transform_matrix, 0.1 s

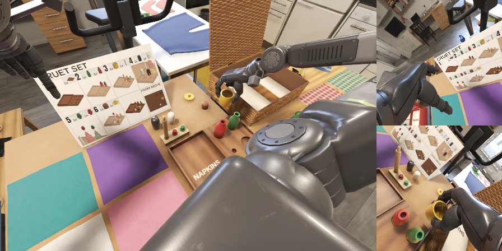R 275 -510 170, 0 0 -100, 99 13 0, 44, tips 15 17 124, 24 77 126, 6 77 125, -10 43 56, -22 42 51. L 532 -53 344, -1 0 -100, -100 0 1, 96, tips 15 12 123, 21 -106 124, 4 -106 125, -13 -107 122, -28 -104 102. Base. Head -46 52. Camera 65 -58 610, 40 -44 -80, -72 -70 3
right matrix: -0.127 0.992 0.003 0.275 0.992 0.127 -0.001 -0.510 -0.002 0.003 -1.000 0.170; gripper: 0.044; thumb: 0.015 0.017 0.124; index: 0.024 0.077 0.126; middle: 0.006 0.077 0.125; ring: -0.010 0.043 0.056; little: -0.022 0.042 0.051
left matrix: 0.000 -1.000 -0.006 0.532 -1.000 0.000 0.003 -0.053 -0.003 0.006 -1.000 0.344; gripper: 0.096; thumb: 0.015 0.012 0.123; index: 0.021 -0.106 0.124; middle: 0.004 -0.106 0.125; ring: -0.013 -0.107 0.122; little: -0.028 -0.104 0.102
base: 0.000 0.000 0.000
head: -0.801 0.899

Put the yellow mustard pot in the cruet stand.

right matrix: -0.213 0.977 -0.001 0.230 0.977 0.213 -0.008 -0.505 -0.007 -0.003 -1.000 0.170; gripper: 0.029; thumb: 0.017 0.040 0.119; index: 0.023 0.064 0.124; middle: 0.006 0.064 0.122; ring: -0.010 0.042 0.056; little: -0.021 0.042 0.051
left matrix: 0.000 -1.000 -0.006 0.531 -1.000 0.000 0.004 -0.053 -0.004 0.006 -1.000 0.344
